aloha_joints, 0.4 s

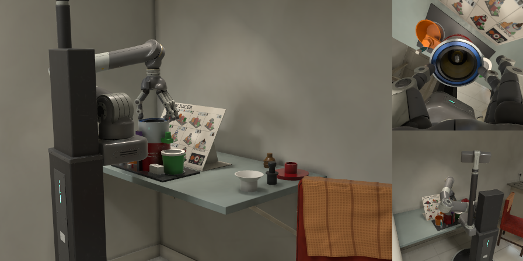R joints -104 76 -116 127 17 127 -21, 352 214 989, -1 -1 -100, 60 -80 0, 101, tips 0 -65 176, 30 95 177, 0 59 178, -30 103 173. Torso joints 674. Base. Camera -757 -1759 1317, 55 82 -17, 83 -56 -1
[-1.822, 1.320, -2.027, 2.217, 0.296, 2.211, -0.365, 0.66, 0.000, -0.065, 0.176, 0.030, 0.095, 0.177, 0.000, 0.059, 0.178, -0.030, 0.103, 0.173, 0.674, 0.000, 0.000, 0.000]

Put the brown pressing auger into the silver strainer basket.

[-1.822, 1.320, -2.027, 2.216, 0.296, 2.211, -0.365, 0.71, 0.000, -0.067, 0.176, 0.030, 0.114, 0.165, 0.000, 0.064, 0.178, -0.030, 0.121, 0.160, 0.674, 0.000, 0.000, 0.000]
